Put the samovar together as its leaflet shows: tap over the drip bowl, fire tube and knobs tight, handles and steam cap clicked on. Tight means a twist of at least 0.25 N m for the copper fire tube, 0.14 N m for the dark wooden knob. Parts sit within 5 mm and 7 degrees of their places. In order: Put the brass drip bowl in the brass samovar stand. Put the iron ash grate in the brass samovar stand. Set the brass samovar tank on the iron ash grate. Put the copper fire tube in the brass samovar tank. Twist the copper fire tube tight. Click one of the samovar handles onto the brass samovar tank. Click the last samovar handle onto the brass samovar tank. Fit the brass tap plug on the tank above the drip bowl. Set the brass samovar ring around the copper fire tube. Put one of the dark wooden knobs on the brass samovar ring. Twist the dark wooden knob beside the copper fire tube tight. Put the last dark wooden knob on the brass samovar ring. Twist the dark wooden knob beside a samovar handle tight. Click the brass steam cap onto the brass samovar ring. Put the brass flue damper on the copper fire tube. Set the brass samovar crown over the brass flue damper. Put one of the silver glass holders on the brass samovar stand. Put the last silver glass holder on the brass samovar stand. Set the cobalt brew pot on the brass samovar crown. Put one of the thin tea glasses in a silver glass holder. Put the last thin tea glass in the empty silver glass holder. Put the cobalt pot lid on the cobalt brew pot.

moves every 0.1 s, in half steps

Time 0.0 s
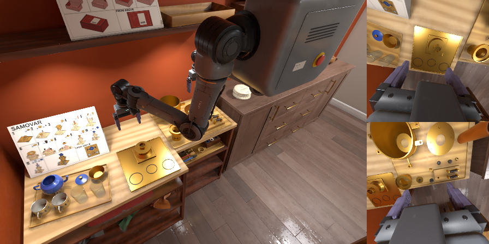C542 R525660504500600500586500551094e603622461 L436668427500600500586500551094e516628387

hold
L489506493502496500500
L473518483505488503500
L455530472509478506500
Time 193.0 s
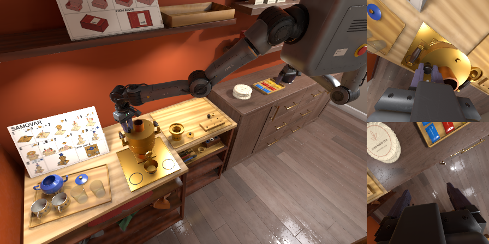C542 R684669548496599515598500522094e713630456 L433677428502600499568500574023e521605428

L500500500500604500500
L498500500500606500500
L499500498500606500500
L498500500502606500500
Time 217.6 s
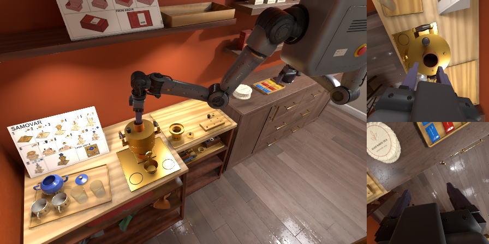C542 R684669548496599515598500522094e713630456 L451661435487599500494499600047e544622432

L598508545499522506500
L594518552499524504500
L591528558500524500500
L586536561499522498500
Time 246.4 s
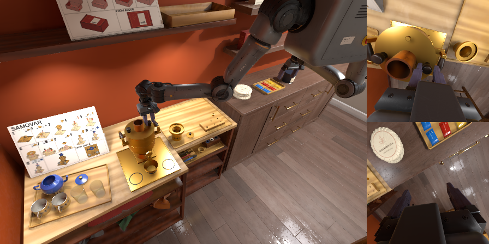C542 R684659548496599515598500522094e713620456 L459677442502600500580499560030e547614433

L500500500500396502500
L502500500500394500500
L500498502500394500500
L500500502500394500500
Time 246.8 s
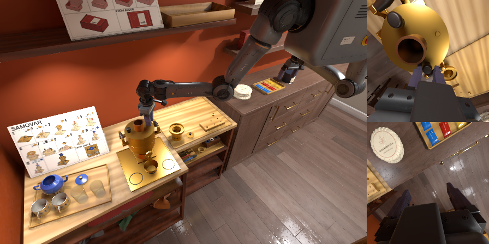C542 R684659548496599515598500522094e713620456 L459677443501600501511499599030e549614436

L500500500498394500500
L500500500498394500500
L498500500500394500500
L498500500500394500500
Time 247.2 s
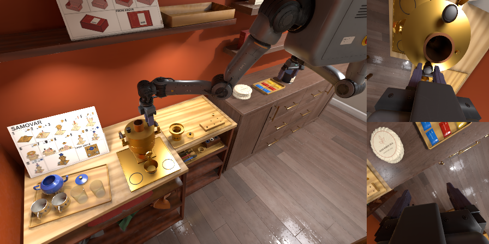C542 R684659548496599515598500522094e713620456 L459677443501600502435499576030e548614438

L498498500500396500500
L500498500500396500500
L502500500500394500500
L500500500500394500500
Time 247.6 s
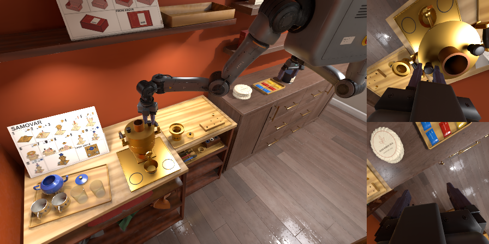C542 R684659548496599515598500522094e713620456 L459677443499600502401499515030e545612442

L498500500498402500500
L498500500498440500500
L500500500500480500500
hold
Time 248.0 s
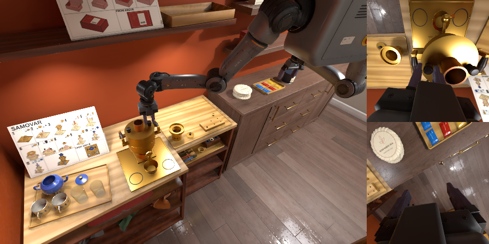C542 R684659548496599515598500522094e713620456 L459677443499600501406499467030e542610445

hold
L500500500500502500483
hold
hold
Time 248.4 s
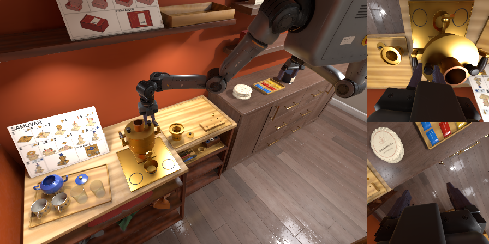C542 R684659548496599515598500522094e713620456 L459677442498600501405499468024e542610445

hold
hold
hold
L503500503500502498500
L503500503500518498500
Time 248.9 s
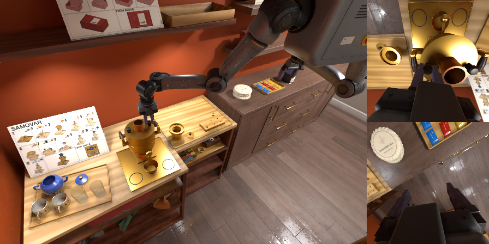C542 R683659548496599515598500522094e713620456 L459677442498600501405499470023e542610445

L503500503500538498500
L503500503500568498500
L503500503500594498500
L504502501500606500500
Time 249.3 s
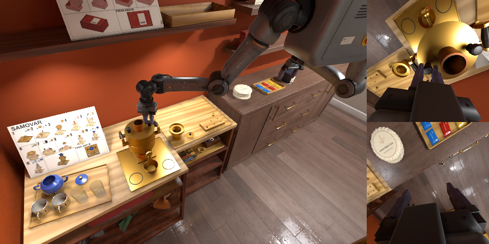C542 R683659548496599515598500522094e713620456 L459677442499600501403499526023e545612442

L504502501500608500500
L504502501500610498500
L506502501500610498500
L506502501500608498500
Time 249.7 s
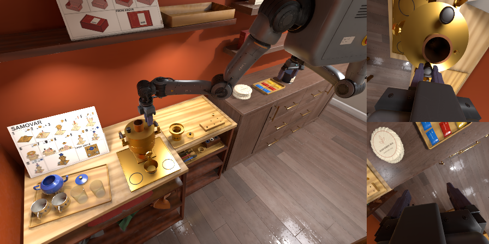C542 R683659548496599515598500522094e713620456 L459677443500600501453499588023e548614438

L506502501499608498500
L506502501499608498500
L506502501500608498500
L506502500500610498500
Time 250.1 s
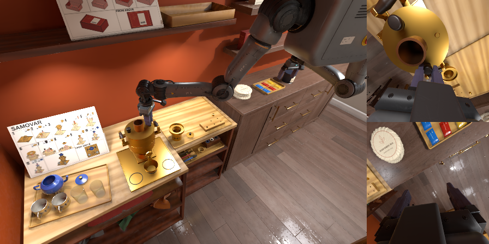C542 R683659548496599515598500522094e713620456 L459677443501600501532499595023e548614436

L506502500499610498500
L506502500499608498500
L506502500500608498500
L504502499500610500500
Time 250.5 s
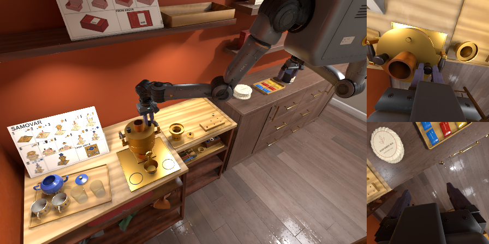C542 R683659548496599515598500522094e713620456 L459677443501600499587500550023e547614433

L504502499500610500500
L504502499499608498500
L504502499499608498500
L504502499500608500500
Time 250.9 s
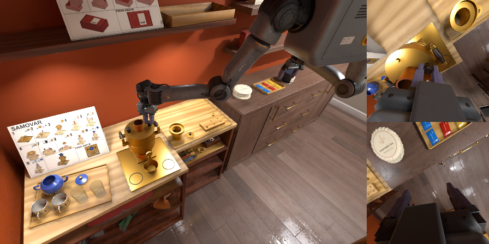C542 R683659548496599515598500522094e713620456 L459677443500600499592500461023e544612430

L504502499500602500500
L504502501500564498500
hold
hold
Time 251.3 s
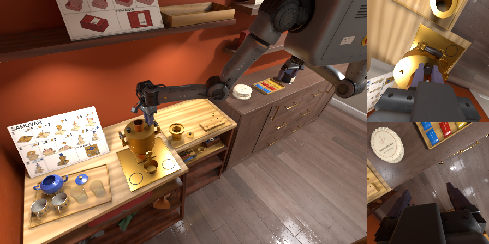C542 R683659548496599515598500522094e713620456 L459677442499600499571500430023e541610427

L502502500498502500510
L502502500499502498507
hold
hold
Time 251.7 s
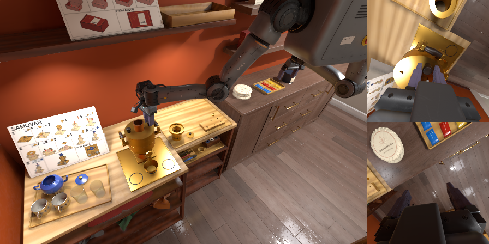C542 R684659548496599515598500522094e713620456 L459677443500600498571499429033e540610428

L502502500500500500500
hold
L500498500500498500500
L500498500500484500500
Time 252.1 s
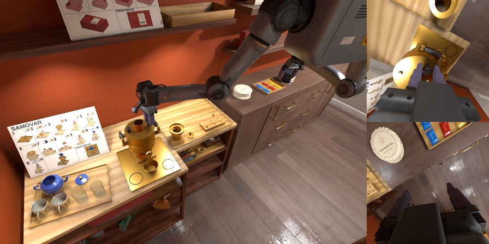C542 R684659548496599515598500522094e713620456 L459677443500600498572499431030e541610428

L500500500500462500500
L500500500500432500500
L500500500500406500500
L500500500500396500500
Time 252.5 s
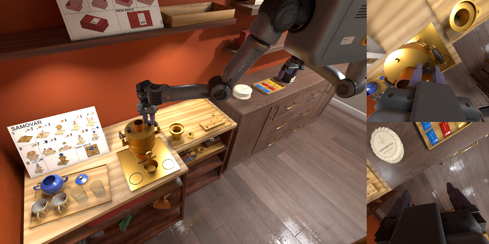C542 R684659548496599515598500522094e713620456 L459677443501600499598499482030e544612430

L500500500500394500500
L500500500498394501500
L502500500498394501500
L502500500500394500500
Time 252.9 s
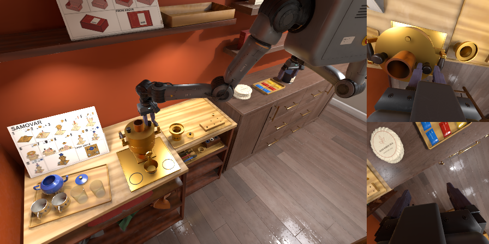C542 R684659548496599515598500522094e713620456 L459677443501600499580499559030e547614433

L500500500500394500500
L500500500500394500500
L500500502500394500500
L500500502500394500500
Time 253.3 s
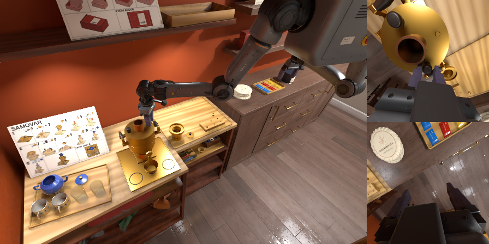C542 R684659548496599515598500522094e713620456 L459677443501600501511499599030e549614436

L500500500498394500500
L500500498498394500500
L498500500500396500500
L498498501500396500500
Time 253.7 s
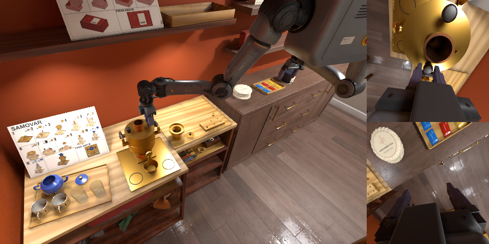C542 R684659548496599515598500522094e713620456 L459677443501600502435499576030e548614438

L498498500500394500500
L500500500500394500500
L502500500498394500500
L500500500498394500500
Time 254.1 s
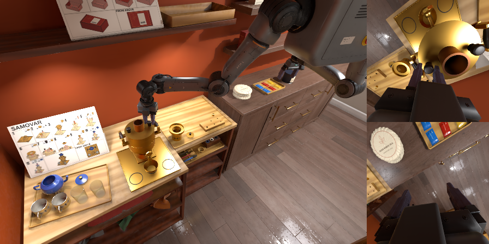C542 R684659548496599515598500522094e713620456 L459677443499600501400499504030e545612442

L498500500500402500500
L500500500500440500500
L500500500498480500500
hold
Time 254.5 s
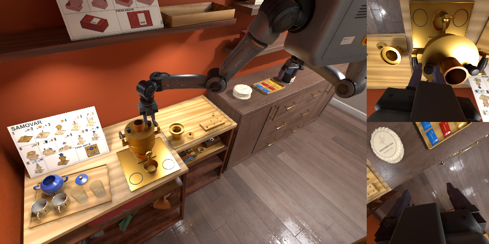C542 R684659548496599515598500522094e713620456 L459677443499600501406499467030e542610445

hold
L500500500500502500483
hold
hold
hold
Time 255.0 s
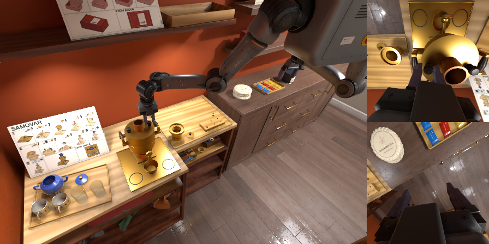C542 R684659548496599515598500522094e713620456 L459677443499600501405499468030e542610445

hold
hold
L504500501500502498500
L504500501500518498500
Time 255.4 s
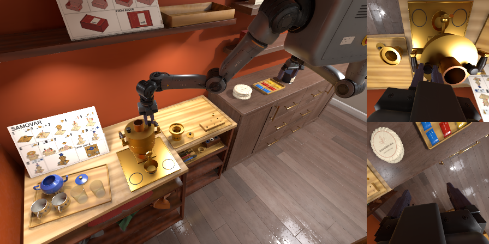C542 R683659548496599515598500522094e713620456 L459677442499600501405499468023e542610445

L504500501500538498500
L503500503500568498500
L503500503500594498500
L504500501500606500500
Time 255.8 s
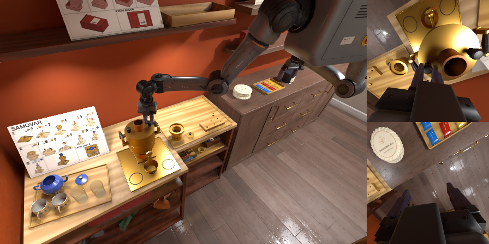C542 R684659548496599515598500522094e713620456 L459677443499600501401499516023e545612442

L504500501500608498500
L504500501500608498500
L504502501500608498500
L504502501500608498500
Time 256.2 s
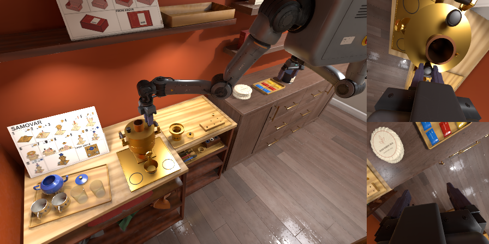C542 R684659548496599515598500522094e713620456 L459677443500600501444499583023e548614438

L504502501500610498500
L504502501500610498500
L504502501500608500500
L504502501500608500500
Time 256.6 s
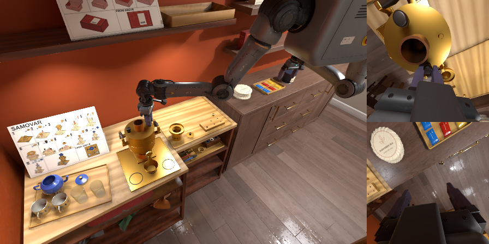C542 R683659548496599515598500522094e713620456 L459677443501600501523499597023e549614436

L504502501499608498500
L504502501499608498500
L504502501500608500500
L504502501500608500500
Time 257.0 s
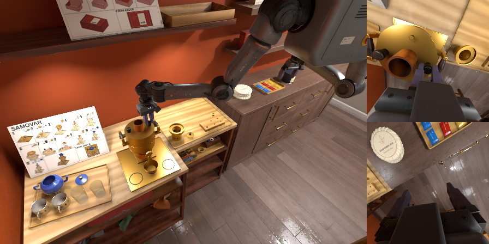C542 R683659548496599515598500522094e713620456 L459677442501600499587500550023e547614433

L504502501500608500500
L504502501500610498500
L504502501499610498500
L504502501498608500500
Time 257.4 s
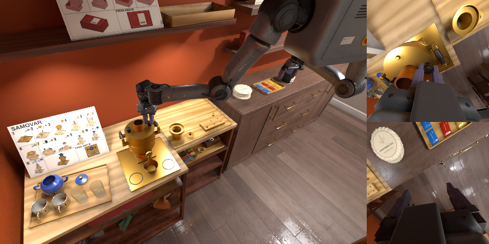C542 R683659548496599515598500522094e713620456 L459677442500600498595500470023e544612430

L504502501500600500500
L504502501500562498500
hold
hold
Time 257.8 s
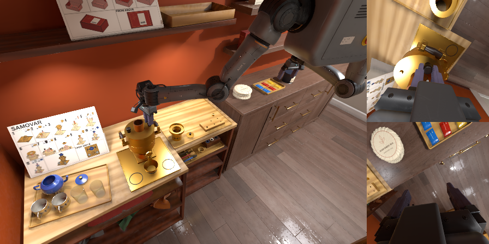C542 R683659548496599515598500522094e713620456 L459677442499600499571500429023e541610427

L502502500500500500500
hold
hold
hold
L502500500500500500500
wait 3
L500500500500500500510
L500500500500500500507
hold
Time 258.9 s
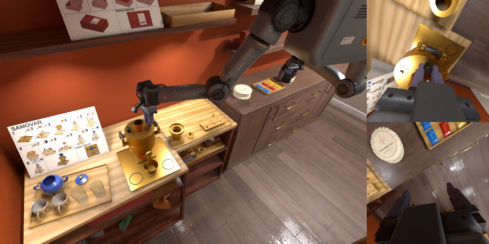C542 R684659548496599515598500522094e713620456 L459677442499600498570500429023e541610427

hold
hold
L500500500
hold
L502500500500488498500
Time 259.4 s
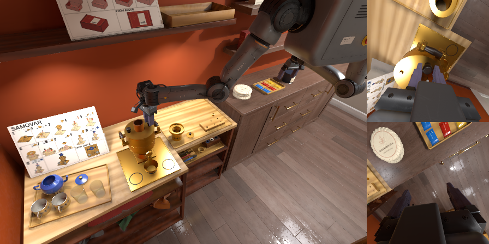C542 R684659548496599515598500522094e713620456 L459677442499600498570500429030e541610427

L502500500500472498500
L502500500500444500500
L502502499500414500500
L502502500500398500500
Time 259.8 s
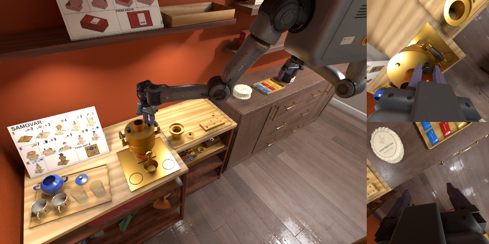C542 R684659548496599515598500522094e713620456 L459677442500600499593499464030e543612430

L500500502500394500500
L500500500500394500500
L500500500500394500500
L500500500498394500500
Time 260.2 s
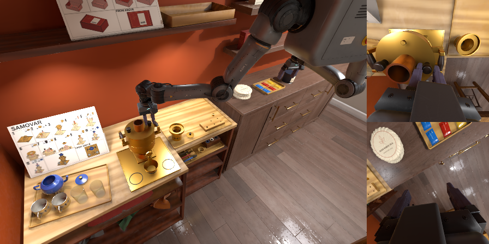C542 R684659548496599515598500522094e713620456 L459677442501600500590499544030e547614433

L500498500498396500500
L500498500500396500500
L501500502500394500500
L500500502500394500500
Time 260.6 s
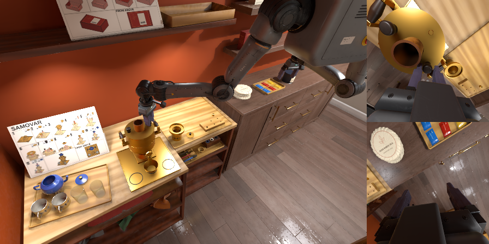C542 R684659548496599515598500522094e713620456 L459677443502600501529499596030e549614436

L498500500498394500500
L500500500498394500500
L500500500500394500500
L500500500500394500500
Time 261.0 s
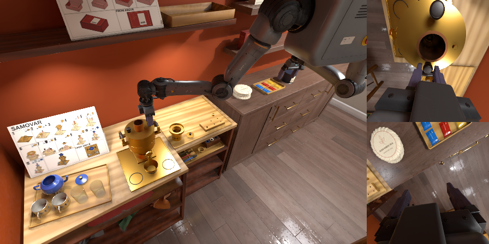C542 R684659548496599515598500522094e713620456 L459677443501600502450499587030e548614438

L498498500498394500500
L498500500498394500500
L500500500500394500500
L500500500500396500500
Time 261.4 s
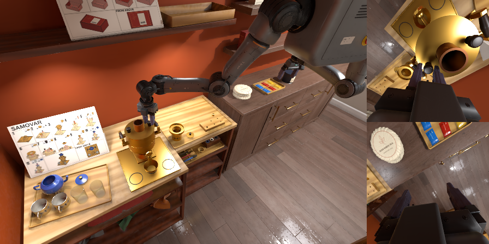C542 R684659548496599515598500522094e713620456 L459677443500600502403499522030e545612441

L500500500498396500500
L500498500498422500500
L500500500500466500500
hold
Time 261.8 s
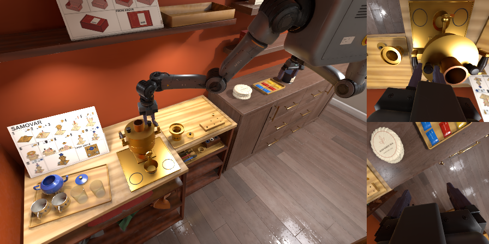C542 R684659548496599515598500522094e713620456 L459677443499600501406499467030e542610445

hold
L500500500498502500483
hold
hold
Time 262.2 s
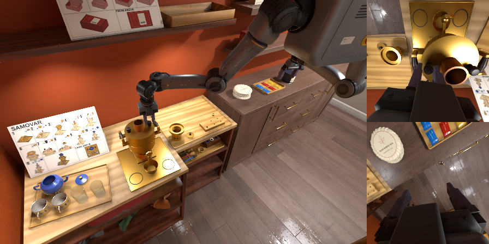C542 R684659548496599515598500522094e713620456 L459677443499600501405499468030e542610445

hold
hold
hold
hold
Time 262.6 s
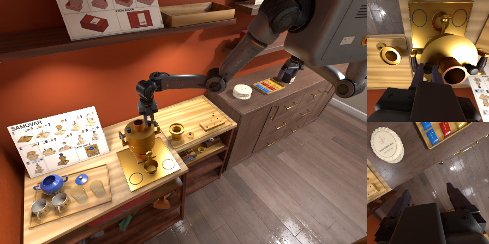C542 R683659548496599515598500522094e713620456 L459677442499600500405499468023e542610445

L503500503502510500500
L503500503502528500500
L503500503500556498500
L503500503500586498500
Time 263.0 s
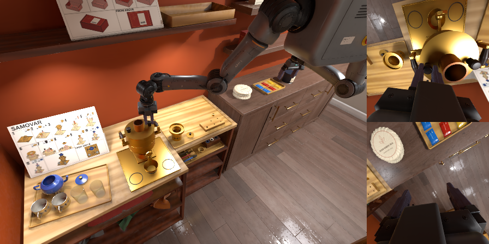C542 R684659548496599515598500522094e713620456 L459677442499600501401499490023e543611443

L504500501500604498500
L504500501500608498500
L504500501500608500500
L504500501500608500500
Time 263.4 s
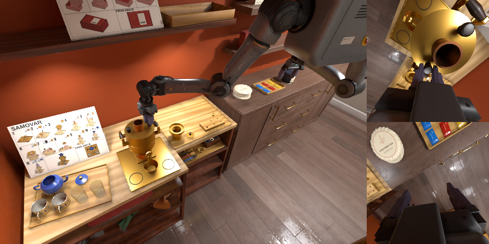C542 R684659548496599515598500522094e713620456 L459677442500600501423499564023e547613439

L504500501500608498500
L506500501500608498500
L506502501500608498500
L506502501499608498500
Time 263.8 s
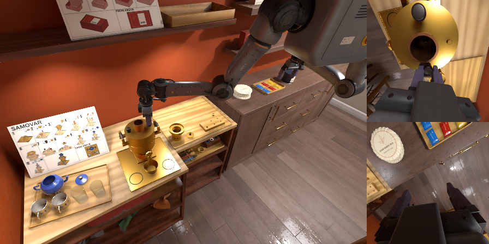C542 R683659548496599515598500522094e713620456 L459677442500600501494499600023e549614437

L506502501499610498500
L504502501500610498500
L504502501500608498500
L504502499498608500500
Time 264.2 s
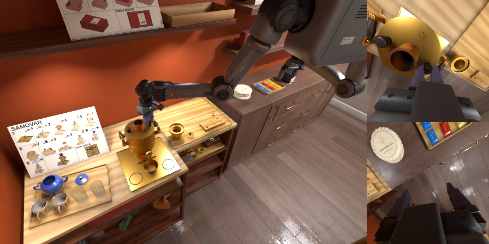C542 R684659548496599515598500522094e713620456 L459677443501600500569499572023e548614434

L504502499498608500500
L504502499500608498500
L504502499500608498500
L504502501500608500500
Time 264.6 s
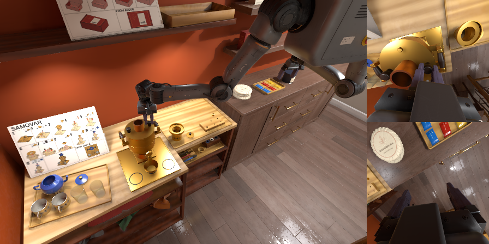C542 R683659548496599515598500522094e713620456 L459677442500600499600500499023e545613431

L504502501500608500500
L504502501499610498500
L504502501499580498500
L504502499500536500500
